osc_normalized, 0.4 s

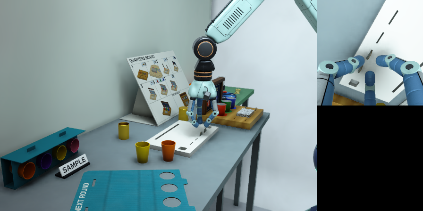R 417 148 63, -1 -1 -100, 100 -6 -1, 23, tips 0 -19 147, 17 10 147, -17 9 146. Base. Camera 129 1127 398, 40 -88 -26, -91 -42 1

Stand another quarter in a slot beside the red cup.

[0.002, 0.001, -0.082, 0.000, 0.000, 0.000, 0.68, 0.000, 0.000, 0.000, 0.000, 0.000, 0.000, 0.000, 0.000, 0.000, 0.000, 0.000, 0.000]
